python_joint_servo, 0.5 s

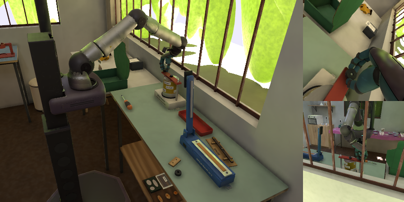R joints -8 59 1 58 39 69 -107, 635 206 201, 0 0 -100, -16 99 0, 22, tips 14 28 124, 24 65 125, 6 65 125, -10 40 63, -21 39 57. Torso joints 775. Base. Camera -115 -1079 803, 39 77 -50, 90 -44 3
arm.servo_j([-0.147, 1.036, 0.019, 1.006, 0.684, 1.199, -1.864])
arm.gripper.move(0.022)
arm.move_thumb(0.014, 0.028, 0.124)
arm.move_index(0.024, 0.065, 0.125)
arm.move_middle(0.006, 0.065, 0.125)
arm.move_ring(-0.010, 0.040, 0.063)
arm.move_little(-0.021, 0.039, 0.057)
torso.move(0.775)
base.move(0.000, 0.000, 0.000)

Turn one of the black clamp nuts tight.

arm.servo_j([-0.411, 0.772, -0.206, 1.542, 0.987, 0.347, -1.110])
arm.gripper.move(0.007)
arm.move_thumb(0.016, 0.045, 0.119)
arm.move_index(0.023, 0.059, 0.123)
arm.move_middle(0.006, 0.058, 0.122)
arm.move_ring(-0.009, 0.041, 0.058)
arm.move_little(-0.021, 0.040, 0.053)
